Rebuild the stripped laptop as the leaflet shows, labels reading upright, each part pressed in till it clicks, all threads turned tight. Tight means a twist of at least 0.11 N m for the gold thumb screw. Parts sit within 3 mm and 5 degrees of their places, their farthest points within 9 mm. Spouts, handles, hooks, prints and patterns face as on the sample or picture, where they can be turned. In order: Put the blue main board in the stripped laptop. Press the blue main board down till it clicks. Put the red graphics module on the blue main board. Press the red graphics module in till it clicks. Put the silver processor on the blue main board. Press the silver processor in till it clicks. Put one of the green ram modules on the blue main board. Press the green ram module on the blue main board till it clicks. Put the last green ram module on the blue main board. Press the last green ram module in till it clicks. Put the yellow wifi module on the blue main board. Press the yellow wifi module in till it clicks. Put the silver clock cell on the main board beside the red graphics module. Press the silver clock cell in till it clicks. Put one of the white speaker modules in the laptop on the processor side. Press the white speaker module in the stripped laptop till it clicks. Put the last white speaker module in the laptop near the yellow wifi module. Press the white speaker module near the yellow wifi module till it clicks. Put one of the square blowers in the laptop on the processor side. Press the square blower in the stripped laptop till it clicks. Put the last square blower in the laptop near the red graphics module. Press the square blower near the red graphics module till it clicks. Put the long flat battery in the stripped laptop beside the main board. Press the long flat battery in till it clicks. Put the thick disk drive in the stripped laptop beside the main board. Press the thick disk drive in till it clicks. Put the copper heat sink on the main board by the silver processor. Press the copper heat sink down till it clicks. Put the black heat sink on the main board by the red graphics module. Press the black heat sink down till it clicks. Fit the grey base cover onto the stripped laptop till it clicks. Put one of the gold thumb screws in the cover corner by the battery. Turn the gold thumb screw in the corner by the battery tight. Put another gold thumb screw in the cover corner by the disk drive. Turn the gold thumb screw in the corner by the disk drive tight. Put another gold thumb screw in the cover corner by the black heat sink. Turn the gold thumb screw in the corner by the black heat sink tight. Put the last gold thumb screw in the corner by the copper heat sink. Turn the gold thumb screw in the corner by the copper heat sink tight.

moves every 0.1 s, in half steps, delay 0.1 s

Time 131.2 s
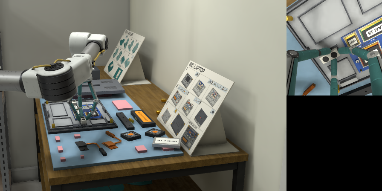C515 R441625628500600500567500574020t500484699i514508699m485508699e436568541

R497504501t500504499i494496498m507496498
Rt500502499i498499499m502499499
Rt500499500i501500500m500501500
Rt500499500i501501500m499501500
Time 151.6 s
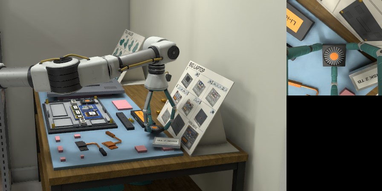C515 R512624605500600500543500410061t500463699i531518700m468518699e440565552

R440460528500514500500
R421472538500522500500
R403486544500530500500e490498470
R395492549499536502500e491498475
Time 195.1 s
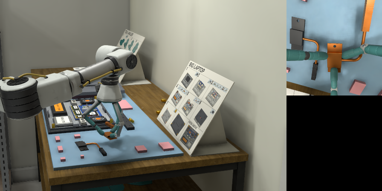C515 R471628580497600496600503508030t500479667i520512667m482510667e419571514

R462490608500510500500
R459494615500510500500
R458496619502512501500
R457496621502512501500e547496577
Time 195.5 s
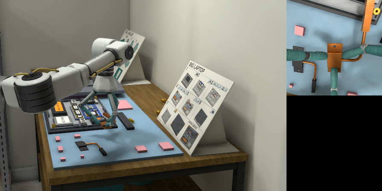C515 R465626598497600496600503503030t500479667i520512667m482510667e427570524

R457498621502512501500t500503499i494496496m505499498e545494582
R455496620500512500500
R456498618500512500500
R458498619502512501500
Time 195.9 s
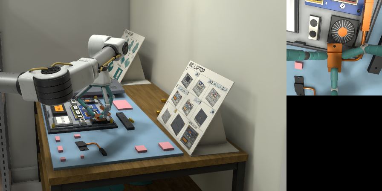C515 R457625623496600496600503494031t500479667i520511667m482511667e438569544

R458498619502512501500
R457498621502512501500
R457498621501512498500
R456498618501512498500e515492605
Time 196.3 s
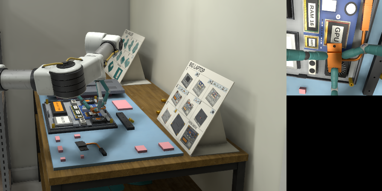C515 R451626642496600496599504487031t500479667i520511667m482511667e442569558

R459496609501512498500
R463496599502510501500
R469498584502508501500
R476498568
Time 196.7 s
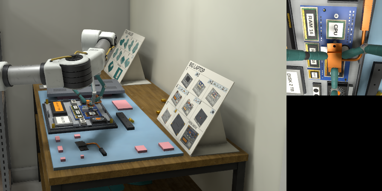C515 R444625662496600496598503480031t500479667i520511667m482511667e444567577

R481498548501504498500
R487496534
hold
R495498507
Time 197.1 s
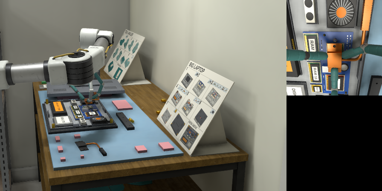C515 R440626672496600497597503477031t500479667i520511667m482511667e444567587

R497498501t500502499i492496495m504498498
hold
hold
R498506499
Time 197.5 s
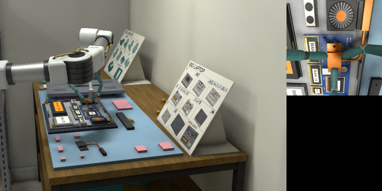C515 R440626673496600497597503477031t500479667i520511667m482511667e444567588

R498514499
R499520497498500499500
R498520499
R498518499
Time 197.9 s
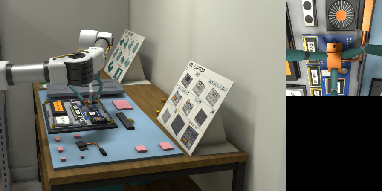C515 R440628673496600496597503477031t500479667i520511667m482511667e444568587

R497514501
R497508501
R497504501i495497497m503499499
Rt500501500i498499499m501500500
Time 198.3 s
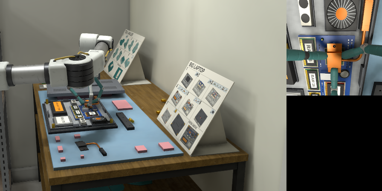C515 R440631673496600496597503477031t500479667i520511667m482511667e444569587

Rt500499500i501500500m499500500
Rt500498500i501501500m499501500
Rt500498500i502501500m498501500
Rt500497500i502501500m498501500
Rt500495500i504502500m495503500
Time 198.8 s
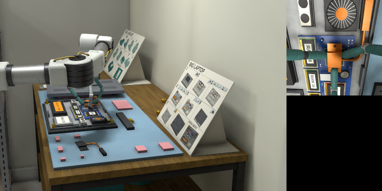C515 R440631673496600496597503477034t500477667i521512667m480511667e444570587

Ri503502500
Rm495503501
hold
R497496501
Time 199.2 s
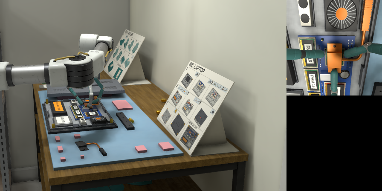C515 R440631673496600496597503477044t500472667i525514667m476514667e444570587

R497486501m498501501
R497476501t500502500i498499500m501499501
R497476501504500495500t500504500i496498500m504498500
R497484501507500492500t500504500i496498500
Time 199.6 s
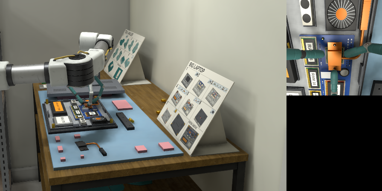C515 R440629673496600496597503477043t500473667i524514667m475514668e444569587

Rt500504500i496498500m504498500
R499496502503500497500t500504500i496498500m504497500
Rt500504500i496498500m504497500
Rt500504500i496498500m504497500
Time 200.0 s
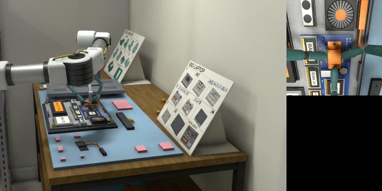C515 R441628673500600500597500477031t500479667i519511667m481511667e444568585

R497500501t500504500i496498500m504498500
Rt500504500i496498500m504498500
R497502501t500504500i496497500m504498500
R497504501t500504500i496497500m504498500
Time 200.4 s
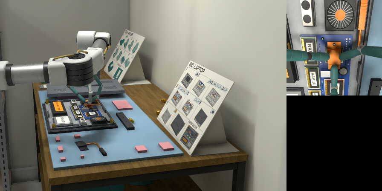C515 R441628673500600500597500477020t500484667i514508667m485508667e444568585

R497506501t500504500i496497500m504498500
R497508501t500504500i496498500m504498500
R497514501t500504500m504498500
R497520501t500503499i496498498m504498498
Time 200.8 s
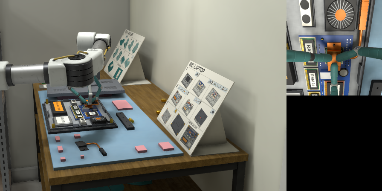C515 R441630673500600500597500477007t500490667i508505667m491505667e444569585

R497526501t500501501i499499500m501499500
R500532500t500503499i496497498m504497498
R502532501t500507497i490494495m510493495
R503528499t500512493i484491490m516490490
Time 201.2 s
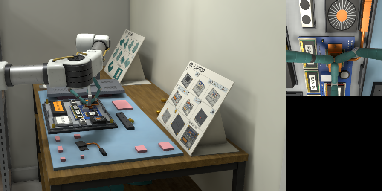C515 R440631673500600500597500478001t500493663i506503664m494504664e444570585

R503512499
R500496500i486493494m515492494
R498492499
R498494499t500509496
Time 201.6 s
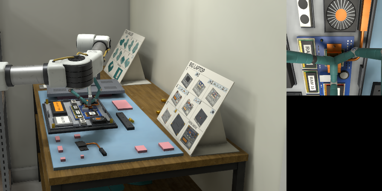C515 R441631673500600500597500478000t500495662i505501663m495502663e444570585

Rt500497505i503503504m497503504
hold
hold
R497492497t500494502i503502501m497502501
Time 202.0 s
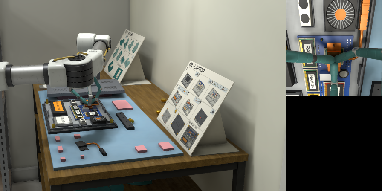C515 R441630673500600500597500477002t500494666i507504667m493504667e444569585

R497482490500502500500t500487502i509505501m491505501
R500478468500506500500t500480502i514508501m487507501
R504478441500512500500t500483500i515509500m486508500
R505486410502520501500t500489500i511507500m489507500
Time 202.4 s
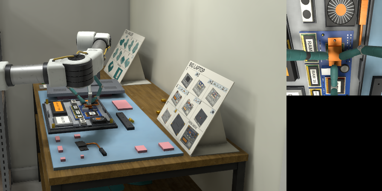C515 R441628670500600500597500475030t500477668i518510668m483510668e445568583

R510492388501528503500
R509496374501534503500t500499500m497502500e486506372
R510498371499538504500e477504368
R510498371499538504500
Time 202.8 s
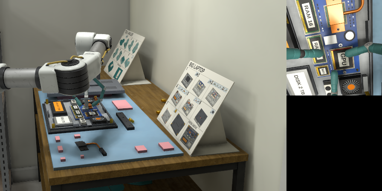C515 R443627649499600501591502459048t500470668i526515668m474515668e443569564

R509498368500538504500
R509500368501538503500
R511500369501540503500
R510498371499540502500
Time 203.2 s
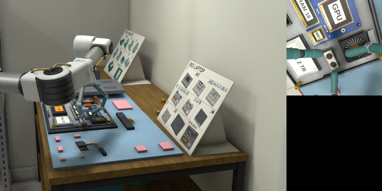C515 R445627625498600503578504438048t500470668i526515668m474515668e436570539

R510496371499538502500
R509498368501538503500e415502389
R510498371501538503500
R508498376501538503500
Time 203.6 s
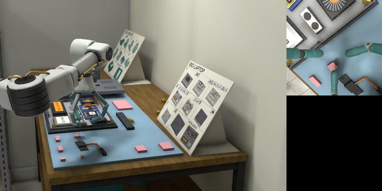C515 R447627601497600505560506421048t500470668i526515668m474515668e422572518

R508498387501536503500
R506498403499528502500
R505500422500520500500
R504502446500512500500
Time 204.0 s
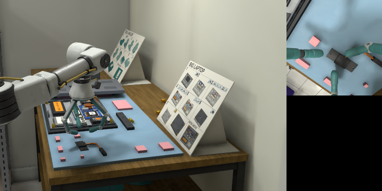C515 R448627581497600507543507410048t500470668i526515668m474515668e406572503

R502504467
R500502485
R498500495498500499500
hold
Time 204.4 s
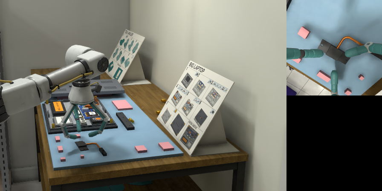C515 R449628575497600507539508408048t500470668i526515668m474515668e400573499

hold
hold
R497508503
R498520506
R498532506
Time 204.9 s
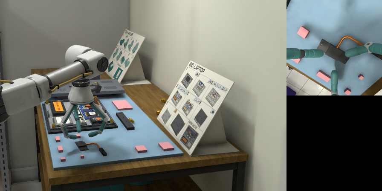C515 R448628575497600507539507408048t500470668i526515668m474515668e400573499

R498536506
R496532505
R497526503t500502500i498499500m502499500
R497516501t500505500i496497500m504497500
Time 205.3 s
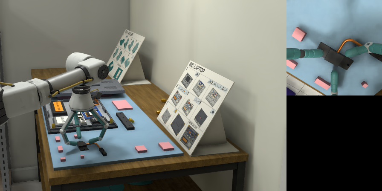C515 R448635575497600506539507408048t500470668i526515668m474515668e400574499

R497508501i496497500m504497500
Rt500505500i496497500m504497500
Rt500505500i495498500m505498500
Rt500505500i495498500m505498500
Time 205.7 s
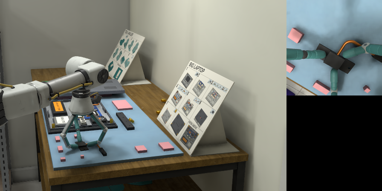C515 R448637575497600507539507408037t500475668i522512668m478512668e400574498

Rt500505500i495498500m505497500
Rt500502499i498499499m502498499
Rt500504497i495497496m505497496
Rt500506496i492495495m508495495
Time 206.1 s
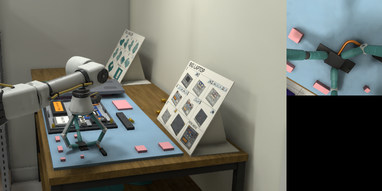C515 R448637576497600507539507408031t500479668i519511668m481511668e400574498

Rt500506496
hold
Rt500505498m509496496
R497490501
R497482501i491496496
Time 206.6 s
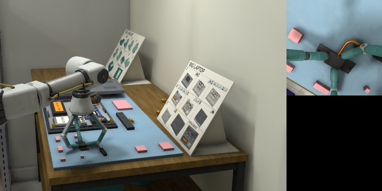C515 R448637575497600507539507408030t500480666i519511667m481511668e400574498

R499470504
R497460507
R498450521
R497448540e534486524
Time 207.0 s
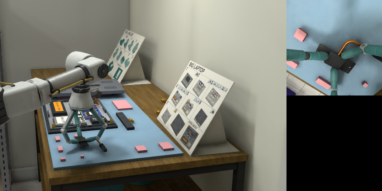C515 R448632576497600507539507408030t500480666i519511668m481511668e400574499

R498460566498502499500
R495474588
R494486607500504500500
R494492618500506500500
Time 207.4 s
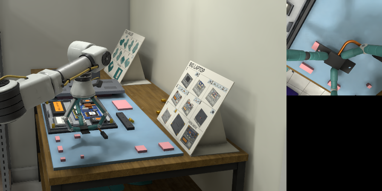C515 R448626591497600506538507408030t500480666i519511668m481511668e413571508

R495496623500506500500t500504499i491496495m509497495
R495498623500506500500e574494589
R495498623e567492591
R495496623501506498500
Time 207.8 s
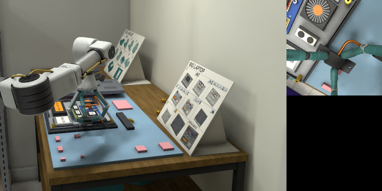C515 R448626610497600506535506406030t500480667i519511668m481511667e424571521

R495496623501506498500
R496498621503506499500
R495498612
R495498601501504498500
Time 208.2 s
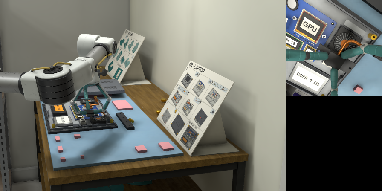C515 R448626632497600506532507405030t500480667i519511668m481511667e436569540

R495496584500504500500
R496498569
R496498548i490496495m510497496
R496498531e506494524
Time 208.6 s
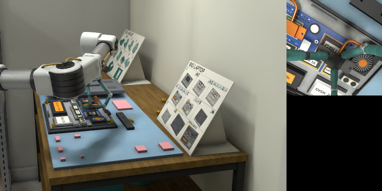C515 R448626647497600506530507405030t500480667i519511668m481511667e441569555

R498496516
hold
R499496504501500498500
R497498501
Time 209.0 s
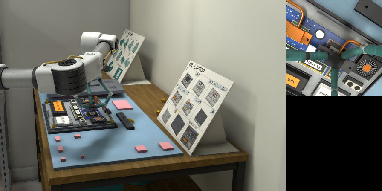C515 R448626650497600506530507405030t500480667i519511668m481511667e442568558

hold
hold
R497506501503502499500
R495512502503504499500
